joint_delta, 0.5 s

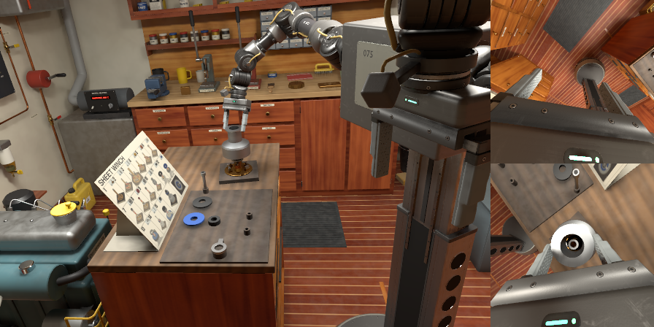R joints 41 105 -80 92 -33 28 -131, 291 -682 220, 33 26 -91, 63 -78 0, 75. L joints -23 142 28 100 -73 45 131, 467 427 543, 0 0 -100, 0 -100 0, 110. Torso joints 935. Base. Camera 772 694 771, -31 -84 -44, -92 39 -9

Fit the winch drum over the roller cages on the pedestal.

R499492483496520496502486 L500499499500500500499500 B500500500
